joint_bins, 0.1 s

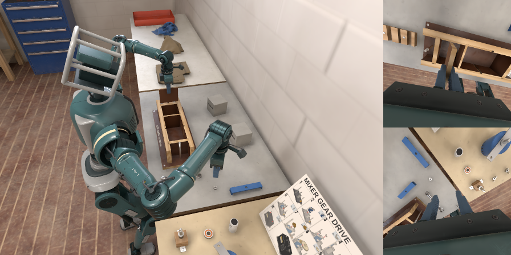R joints 141 76 -125 109 -75 101 65, 378 -395 293, 0 -1 -100, -57 -82 0, 42. L joints 123 57 -114 115 -73 88 44, 401 252 252, 0 1 -100, -18 -98 -1, 8. Torso joints 420. Base. Camera 51 -904 1065, 29 68 -68, 92 -39 1

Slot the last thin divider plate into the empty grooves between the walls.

128 128 128 128 128 128 128 97 126 115 132 131 132 123 143 1 129 128 128 128
